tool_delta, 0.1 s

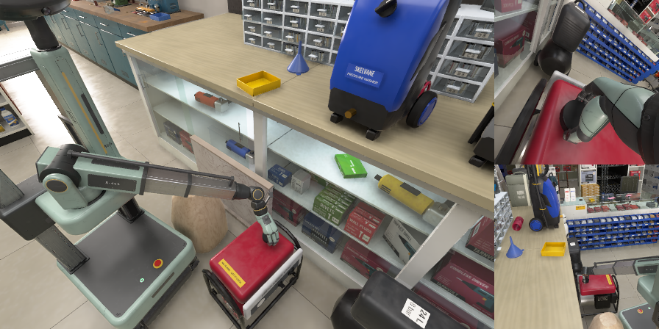R 63 1050 655, 0 100 0, 48 0 -88, 59, tips 17 10 125, 21 85 125, 3 83 125, -13 78 121. Camera 1437, -3 67 74, 100 4 0

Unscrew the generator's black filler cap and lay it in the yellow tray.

R500500500500500484484t500532493i500481498m501488498r500497499
